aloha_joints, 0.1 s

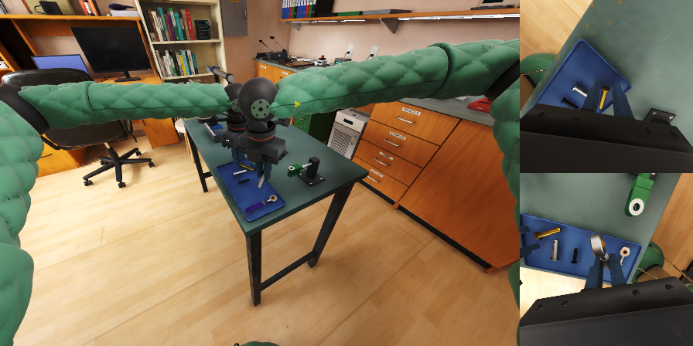R joints 110 29 -96 128 -77 86 -53, 531 12 78, 6 -6 -100, -50 -86 2, 14. L joints 101 41 -95 118 96 -91 139, 661 104 36, 2 5 -100, 88 -47 0, 24. Torso joints 455. Camera 147 5 404, 77 3 -64, 5 -100 0
[1.761, 0.715, -1.659, 2.064, 1.670, -1.581, 2.424, 0.21, 1.922, 0.509, -1.684, 2.236, -1.351, 1.498, -0.917, 0.12, 0.455]

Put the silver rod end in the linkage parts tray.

[1.813, 0.723, -1.635, 2.053, 1.732, -1.618, 2.407, 0.21, 1.913, 0.511, -1.677, 2.230, -1.339, 1.488, -0.924, 0.00, 0.455]
